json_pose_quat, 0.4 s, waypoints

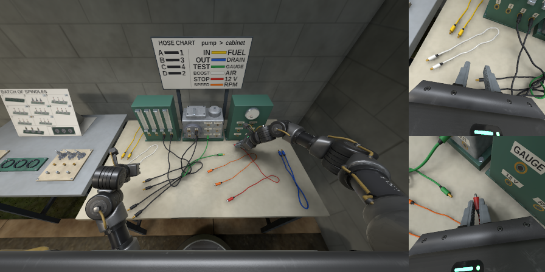R 650 -205 55, 32 48 -82, 84 -55 0, 12. L 452 342 139, 62 18 -77, 18 -98 -8, 31. Base. Head 0 48. Camera 129 0 718, 67 0 -74, 0 -100 0
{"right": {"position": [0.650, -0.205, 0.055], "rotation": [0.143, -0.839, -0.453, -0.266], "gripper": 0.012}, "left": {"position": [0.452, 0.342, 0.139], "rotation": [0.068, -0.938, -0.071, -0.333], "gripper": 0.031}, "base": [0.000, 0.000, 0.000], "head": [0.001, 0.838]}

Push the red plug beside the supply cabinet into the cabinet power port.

{"right": {"position": [0.653, -0.205, 0.059], "rotation": [0.124, -0.868, -0.396, -0.274], "gripper": 0.000}, "left": {"position": [0.452, 0.343, 0.139]}}
